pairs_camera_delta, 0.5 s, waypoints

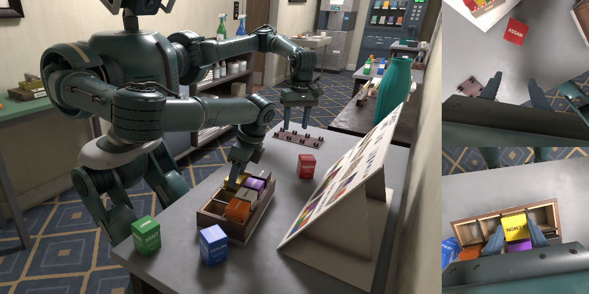R 40 83 814, -24 82 52, 44 -39 81, 46. L 247 -72 996, -2 90 44, -99 5 -15, 53. Base. Camera 516, 2 -90 -44

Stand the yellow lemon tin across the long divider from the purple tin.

R: rotation rx=-0.1 ry=+0.1 rz=-0.1 grip=+15 | L: position x=+0 y=+0 z=+0 | base forward=+0 left=+0 turn_left=+0.0
